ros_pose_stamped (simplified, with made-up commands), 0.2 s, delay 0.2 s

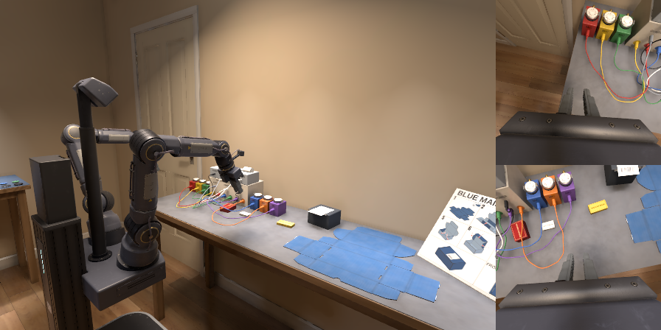R 453 -332 203, 47 -5 -88, -12 -99 -1, 17. L 443 329 205, 47 7 -88, 16 -99 0, 19. Base. Camera -435 -1155 560, 74 64 -20, 65 -76 1
right_pose: {position: {x: 0.4532, y: -0.3321, z: 0.2035}, orientation: {x: 0.967, y: -0.059, z: 0.246, w: 0.011}}
right_gripper: {position: 0.0170}
left_pose: {position: {x: 0.4428, y: 0.3286, z: 0.2053}, orientation: {x: -0.967, y: -0.076, z: -0.242, w: 0.018}}
left_gripper: {position: 0.0185}
base: {forward: 0.0000, left: 0.0000, turn_left: 0.000}

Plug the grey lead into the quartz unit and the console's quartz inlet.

right_pose: {position: {x: 0.4527, y: -0.3335, z: 0.2041}, orientation: {x: 0.968, y: -0.060, z: 0.242, w: 0.015}}
